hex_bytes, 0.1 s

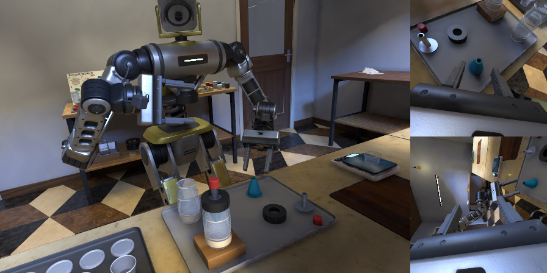R -49 124 617, 90 22 37, -7 93 -37, 74. L 126 353 697, -30 67 -68, -92 0 40, 54. Base. Camera 429, -3 33 95, 100 8 0

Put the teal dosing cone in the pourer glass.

7DC86B8558BA7A282E588800800800800800800824800800800
